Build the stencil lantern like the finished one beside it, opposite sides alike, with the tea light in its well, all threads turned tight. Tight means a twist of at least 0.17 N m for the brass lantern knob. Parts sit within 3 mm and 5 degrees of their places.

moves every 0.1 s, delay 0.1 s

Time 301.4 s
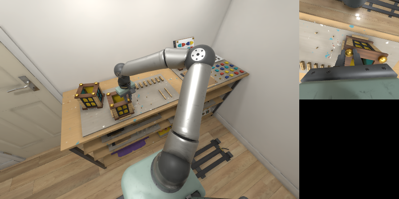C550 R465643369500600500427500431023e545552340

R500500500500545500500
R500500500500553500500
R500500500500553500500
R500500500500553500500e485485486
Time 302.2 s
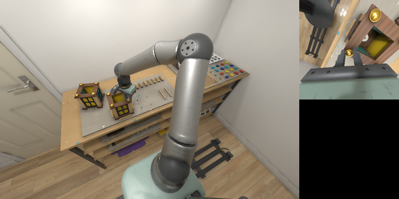C550 R465642369500600500417500556023e533539329

R500500500500553500500
R500500500500553500500e485492490
R500500500500553500500
R500500500500553500500
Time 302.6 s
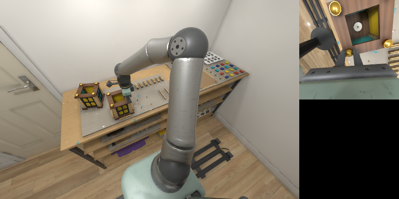C550 R465643369499600500494500600023e524533322

R500500500500553500500
R500500500500553500500
R500500500499553500500
R500500500499553500500e490498494
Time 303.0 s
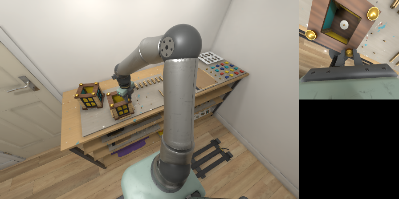C550 R465643369499600500561500580023e519531318

R500500501500554500500
R500500501500554500500
R500500501500553500500
R500500501500553500500
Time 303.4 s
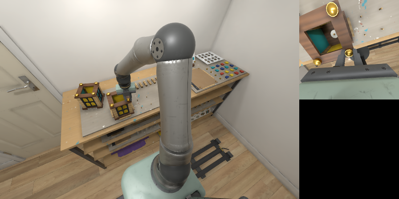C550 R465643369500600500600500500023e513530314

R500500501500550500500
R500500500500532500500
hold
hold
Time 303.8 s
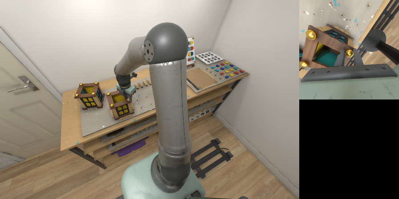C550 R465643369500600500585500447024e510529312

R500500500500500500492
R500500500500500500510
hold
hold
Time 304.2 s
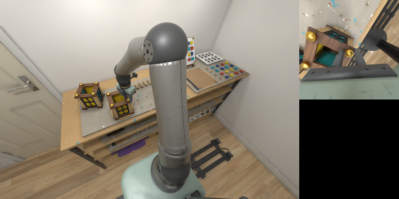C550 R465643369500600500584500446034e510529312

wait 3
R500494500
R500487500
R500478500
R500472500
